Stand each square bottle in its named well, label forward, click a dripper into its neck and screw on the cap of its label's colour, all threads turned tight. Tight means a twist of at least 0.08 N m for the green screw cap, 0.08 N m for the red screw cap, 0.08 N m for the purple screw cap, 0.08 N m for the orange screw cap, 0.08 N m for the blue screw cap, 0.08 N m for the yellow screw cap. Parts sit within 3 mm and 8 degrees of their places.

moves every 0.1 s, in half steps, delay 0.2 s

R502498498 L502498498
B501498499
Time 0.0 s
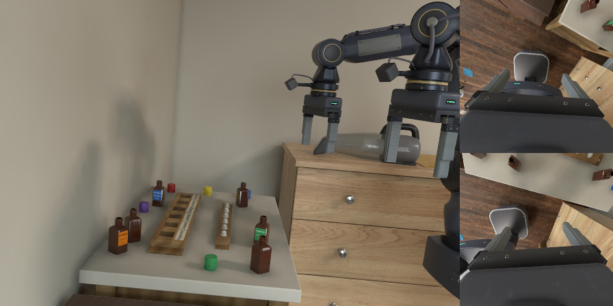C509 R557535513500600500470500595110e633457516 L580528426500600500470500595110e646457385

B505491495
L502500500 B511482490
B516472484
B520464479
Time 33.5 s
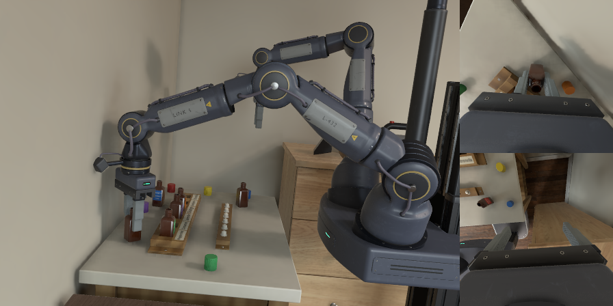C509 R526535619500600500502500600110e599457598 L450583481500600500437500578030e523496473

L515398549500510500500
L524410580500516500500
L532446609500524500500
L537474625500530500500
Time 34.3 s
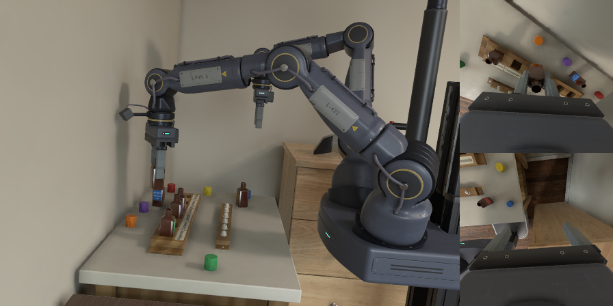C509 R526535620500600500502500600110e599457598 L460561517500600500464500593030e532488488

L539498633502538500500
L539500627502534500500
L536510617500528500500
L529526596500522500500
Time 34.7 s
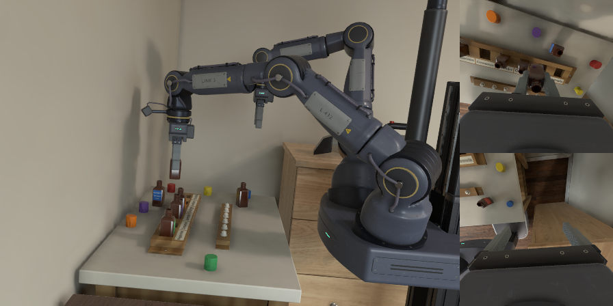C509 R526535620500600500502500600110e599457598 L468561545500600500491500600030e533494503

L521556568502514500500
L511578537502506500500
L505572512
L502546502
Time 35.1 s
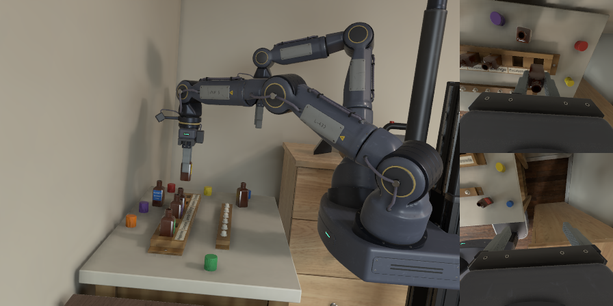C509 R526535620500600500502500600110e599457598 L472572561500600500502500600030e533505512

L502520498
hold
hold
hold
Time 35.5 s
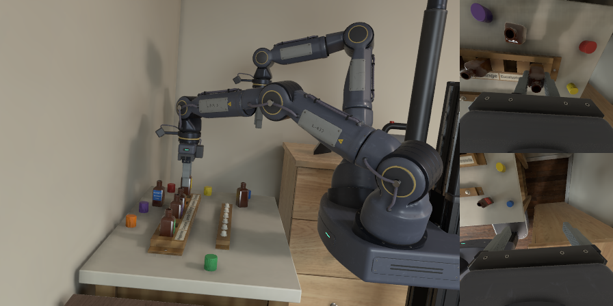C509 R526535620500600500502500600110e599457598 L472578562500600500502500600030e533507513

hold
hold
hold
L502496496
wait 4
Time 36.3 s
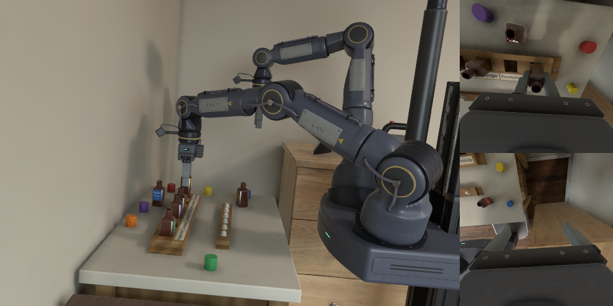C509 R526535620500600500502500600110e599457598 L472578561500600500502500600030e533506513

L504502498
L504506496500502500500
L502508496
L500510498
L502510498
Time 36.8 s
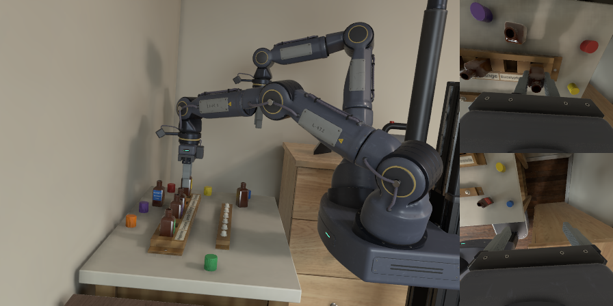C509 R526535620500600500502500600110e599457598 L472579561500600500503500600030e533506513

L502510498
L502510498
L502510498
L502510498
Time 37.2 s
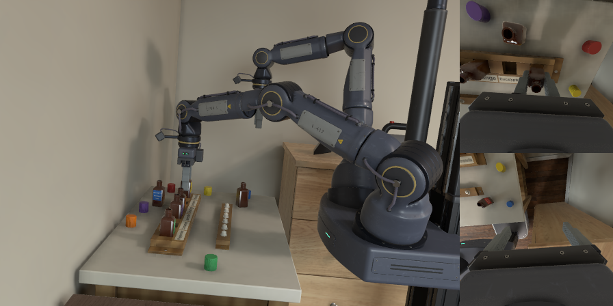C509 R526535620500600500502500600110e599457598 L472582561500600500503500600030e532508513

L502510498
L502510498
hold
hold
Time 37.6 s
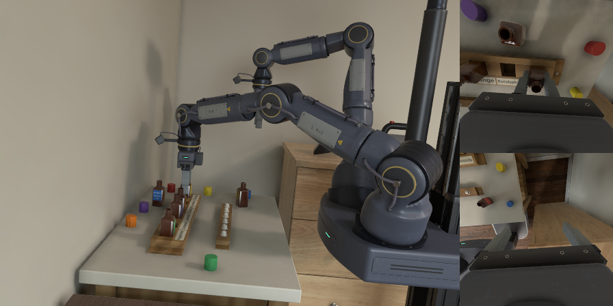C509 R526535620500600500502500600110e599457598 L472584561500600500503500600030e532509513

L502500498500500500512
L502498498500500500516
hold
hold
hold
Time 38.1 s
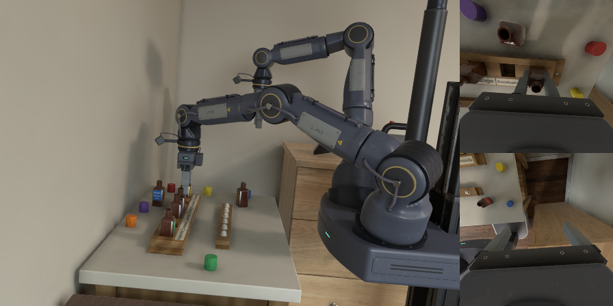C509 R526535620500600500502500600110e599457598 L472584561500600500503500600032e532509513

L502496498
L502484498
L502464498
L502430498
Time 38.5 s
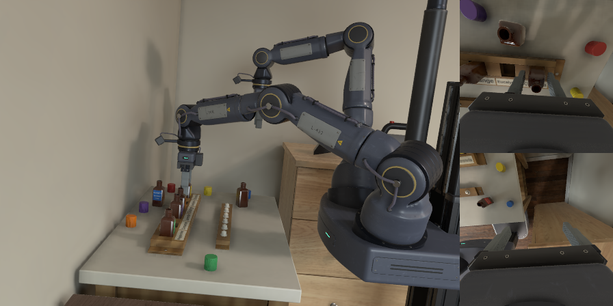C509 R526535620500600500502500600110e599457598 L472584561500600500503500600046e532508513

R502498496500498500460 L504404494
R501494490500484500460 L512384479
R497492480500464500460 L519386459
R493492451502434500500 L531400428
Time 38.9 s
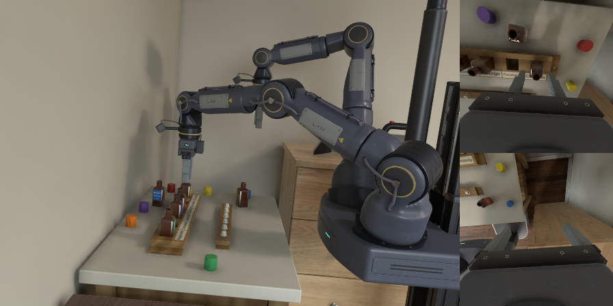C509 R526535619500600500501500600110e599457598 L472569561500600500503500600046e534501511

R487496423502410500460 L545422403
R482500392500396500460 L555454382
R477510374500390500469 L557482372e559404410
R474540360500386500500 L560496364
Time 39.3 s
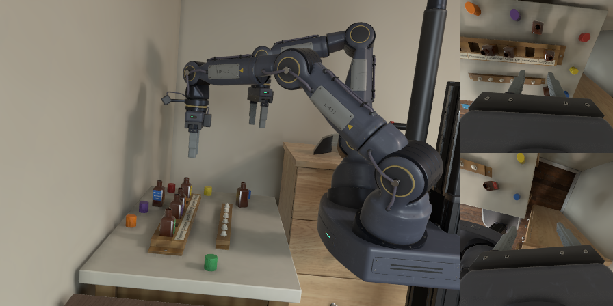C509 R524534608500600501452500588071e599457598 L479551545500600500503500600046e543478496

R474574358498386500500 L562498364
R477600368498388500500 L562500364
R482612386498390500500 L562500364
R488614419498408502500 L562498364
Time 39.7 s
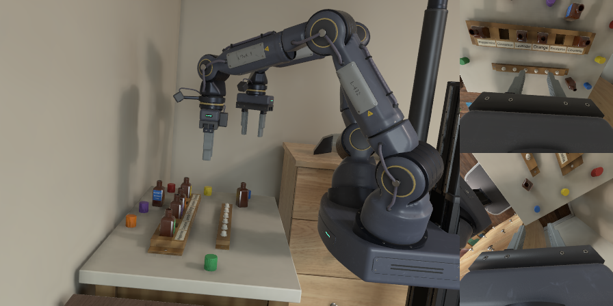C509 R519545581501600500404501526047e587458598 L491550518500600501503499600046e556463477

R493606455498432502500 L562498368
R499582482500462502500 L562498368
R502552494 L562498366
R502522498 L562498364
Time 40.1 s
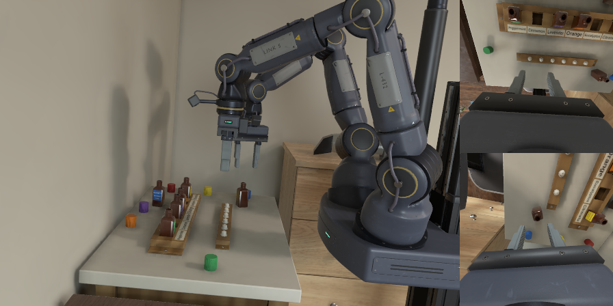C509 R516567566501600500406501467047e570463597 L503550491500600501503499600046e570457458

R502506500 L560500368
R500500502500500500500 L555500378
L548498393
L536498422
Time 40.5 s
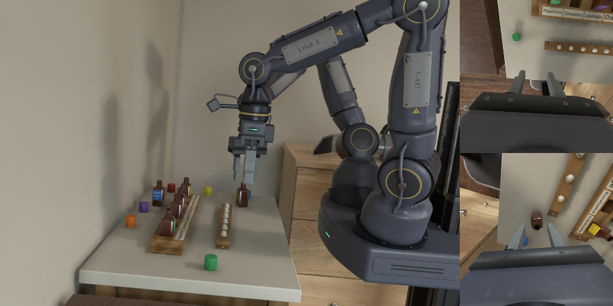C509 R516572566500600501406500465047e568463597 L516550464500600501503499600046e585456445

L521500453
R502500500 L507510480
L503518492
L502516498
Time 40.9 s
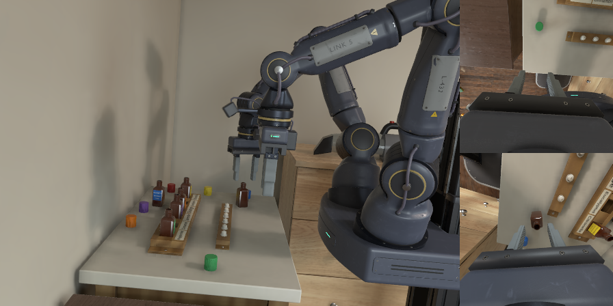C509 R516572566500600501406500465047e568463597 L522550450500600501503499600046e591457441

hold
hold
hold
hold
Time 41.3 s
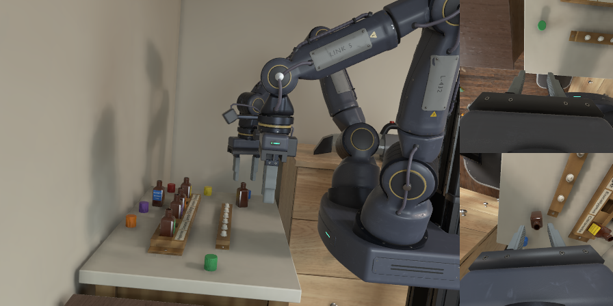C509 R516572566500600501406500465047e568463597 L522553449500600500503500600046e590456441

hold
R502498500 L500500504
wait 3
R502514502
R500532504498498500500
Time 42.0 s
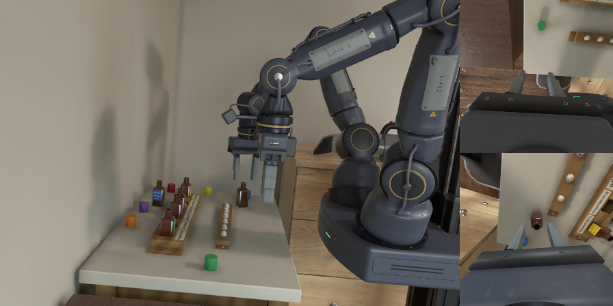C509 R516572566500600501406500465047e568463597 L522553450500600500503500600046e590456442

R500550504
R500556502
R502548498
R504534498
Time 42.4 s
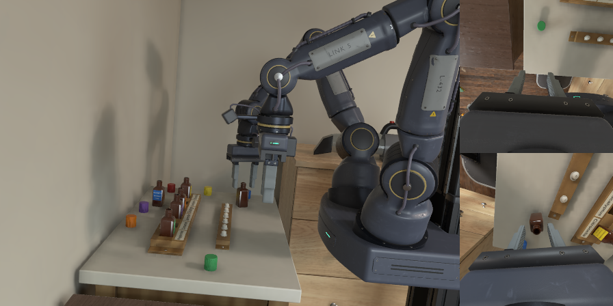C509 R516581566501600500407500464047e562466597 L522553450500600500503500600046e590456442

R502516500
hold
hold
R502498500500500500474
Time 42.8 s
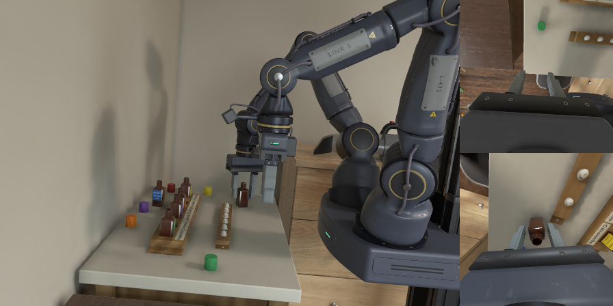C509 R516586566500600500407500464047e558468596 L522553450500600500503500600046e590456442

hold
hold
hold
hold
hold
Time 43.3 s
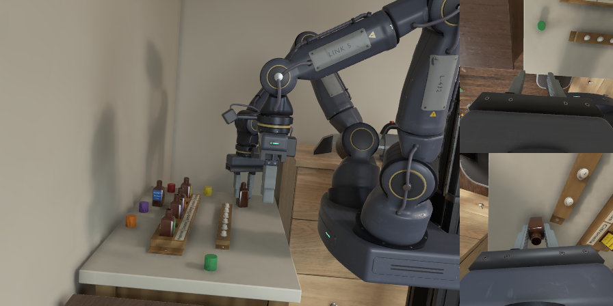C509 R516586566500600500407500464030e558468596 L522553450500600500503500600046e590456442

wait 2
R502484500
R502464498500502502500
R497432492500510502500
R489406481500522500500
R473400458500544500500
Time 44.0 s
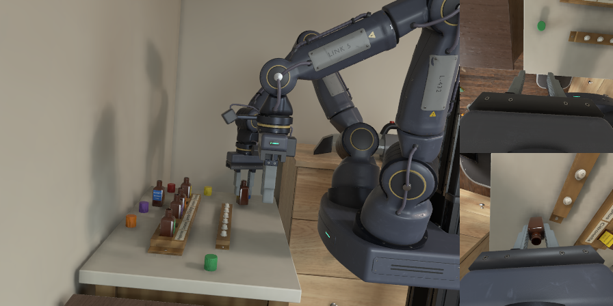C509 R516581566500600500406500465030e563465596 L522553450500600500503500600046e590456442

R457414433500566500500
R440446408500580500500
R430476391500584498500
R424496384500584500500
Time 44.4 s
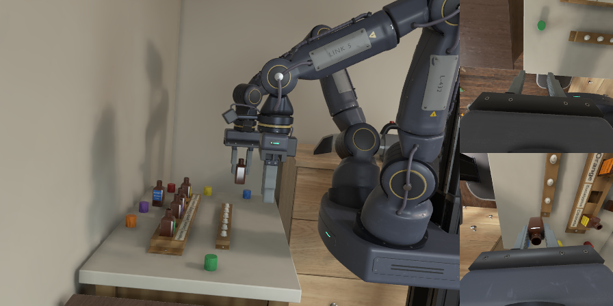C509 R509562556499600500400499500030e564463590 L522553450500600500503500600046e590456442

R426498382500584502500
R426498382500586502500
R424498382500586502500
R424500386500584502500
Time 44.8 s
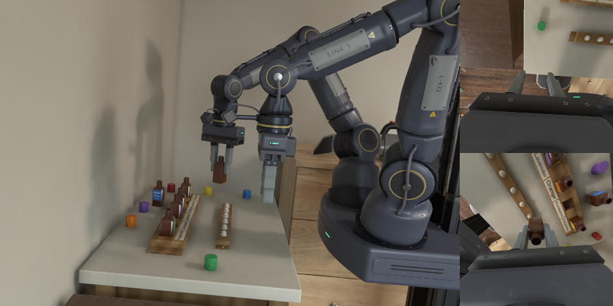C509 R494561532500600500418500557030e548469571 L522553450500600500503500600046e590456442

R424502386498584502500
R433510399498584502500
R444526416500578502500
R462556443500560502500
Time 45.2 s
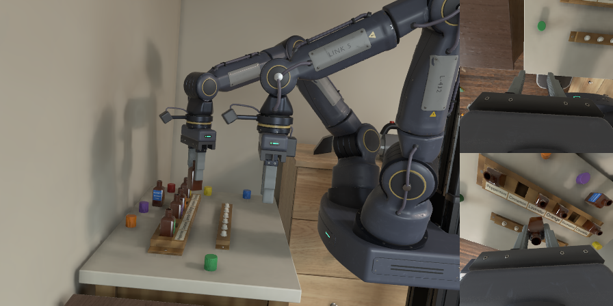C509 R478561508501600500464500593030e538482549 L522553450500600500503500600046e590456442

R478580468498538502500
R491572491498518502500
R498548502
R502518504
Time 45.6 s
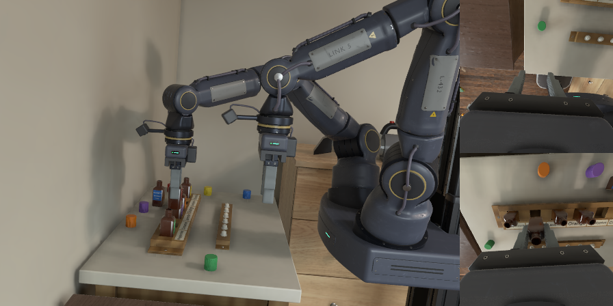C509 R471574497500600500501500600030e533494539 L522553450500600500503500600046e590456442

hold
R502498502
hold
hold
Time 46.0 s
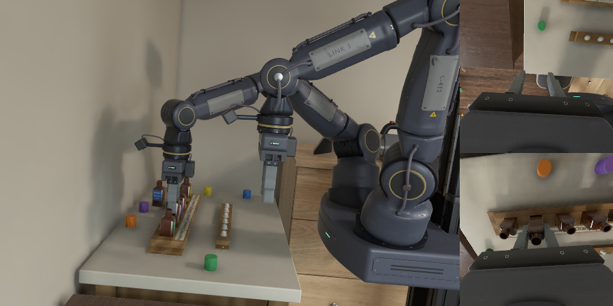C509 R471578497500600500502500600030e532494539 L522553450500600500503500600046e590456442

hold
hold
hold
R502496504
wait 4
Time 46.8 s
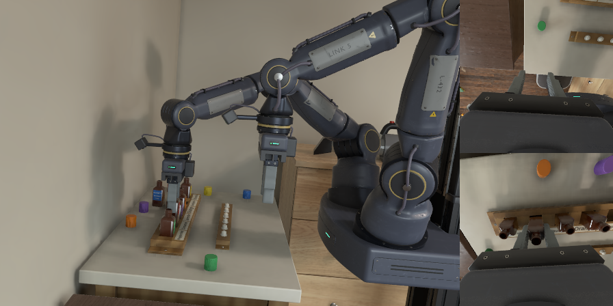C509 R471578497500600500502500600030e532494540 L522553450500600500503500600046e590456442

R502502502
R502506502500502500500
R502510502
R502510502500500500500
R502510502
R502510502
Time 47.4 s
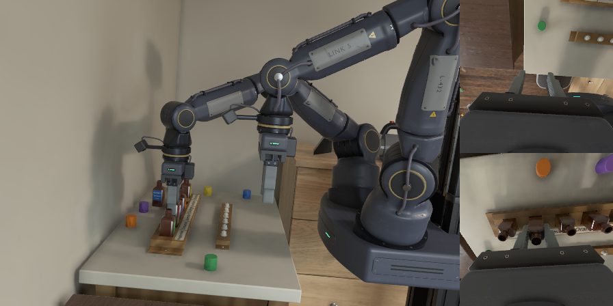C509 R471580498500600500503500600030e532495539 L522553450500600500503500600046e590456442

R502510502
R502510502
R502510502
R502510502
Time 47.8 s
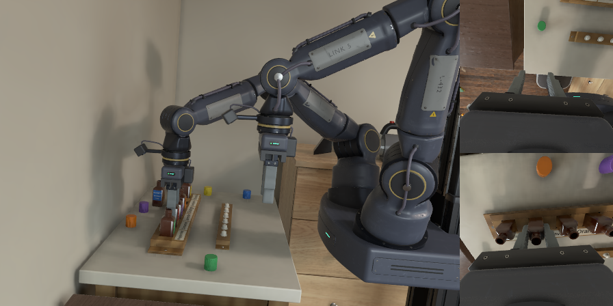C509 R470582497500600500502500600030e531496539 L522553450500600500503500600046e590456442

R502508502
hold
hold
R502500502500500500512
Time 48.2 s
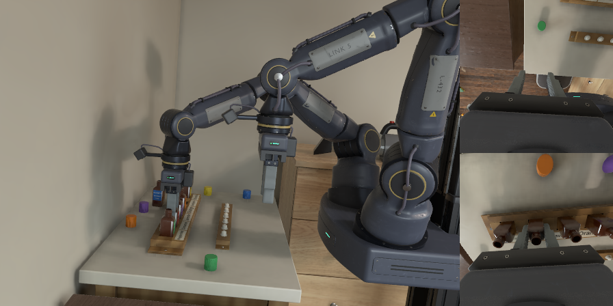C509 R470584497500600500502500600030e531497539 L522553450500600500503500600046e590456442

R502498502500500500516
hold
hold
hold
R502496502
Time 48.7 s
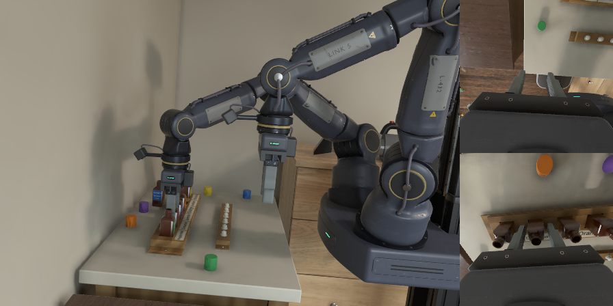C509 R470584498500600500502500600046e531497539 L522553450500600500503500600046e590456442

R502484502
R502466502
R502438502
R502420504500504500500
R499436516500522500500
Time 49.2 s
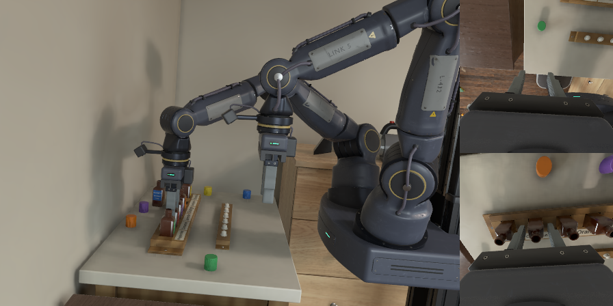C509 R470580498500600500502500600046e532494540 L522553450500600500503500600046e590456442

R494464534500542500500
R483488563500564500500
R474496590500580500500
R466498614500588500500
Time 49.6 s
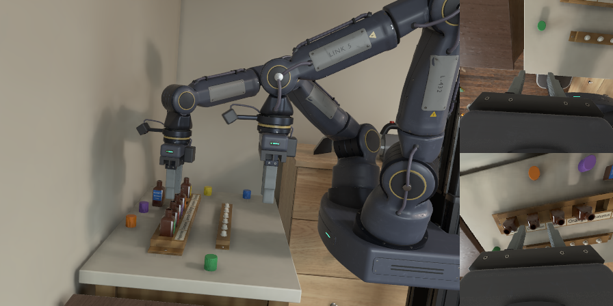C509 R469569502500600500523500597046e534490543 L522553450500600500503500600046e590456442

R463498624500590500500
R460498634500592500500
R463500628500590500500
R465498620500592500500
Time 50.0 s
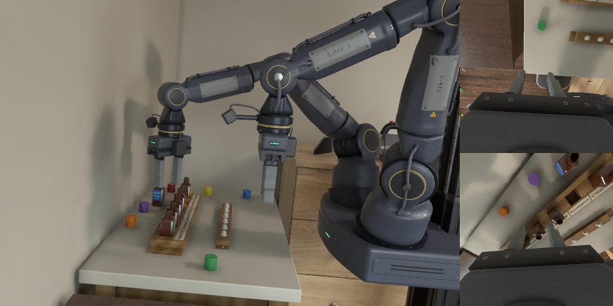C509 R462569525500600500576500565046e532488552 L522553450500600500503500600046e590456442

R471498598500586500500
R481498569500568502500
R491502543502550500500
R497510518500526500500
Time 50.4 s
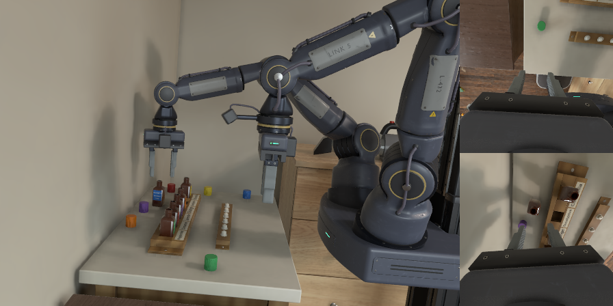C509 R455569548500600500600500509046e530490559 L522553450500600500503500600046e590456442

R500520506
R502516500
hold
hold
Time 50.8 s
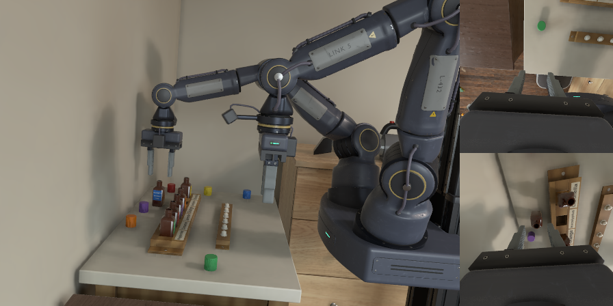C509 R454572551501600500600499492046e529492559 L522553450500600500503500600046e590456442

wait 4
R502498500
hold
hold
R502516500
R502534498502502500500
R502552498
